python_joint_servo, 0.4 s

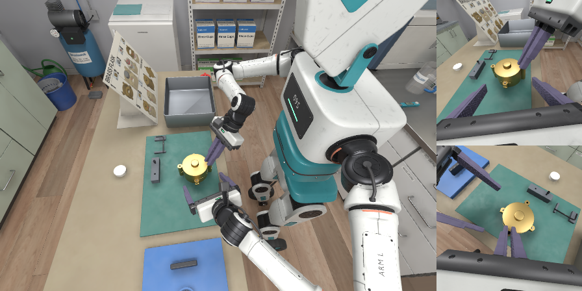R joints 71 18 -77 123 -130 94 65, 406 33 967, 42 24 -88, 51 -86 1, 9. L joints 62 74 -80 123 -74 30 -39, 427 127 965, 30 -76 -57, -93 -37 0, 128. Torso joints 392. Base. Camera 419 445 1615, -6 -60 -80, -100 5 4
right.servo_j([1.231, 0.313, -1.352, 2.140, -2.263, 1.646, 1.140])
right.gripper.move(0.009)
left.servo_j([1.079, 1.297, -1.391, 2.147, -1.291, 0.531, -0.687])
left.gripper.move(0.128)
torso.move(0.392)
base.move(0.000, 0.000, 0.000)

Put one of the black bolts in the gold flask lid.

right.servo_j([1.229, 0.315, -1.354, 2.141, -2.268, 1.643, 1.141])
right.gripper.move(0.022)
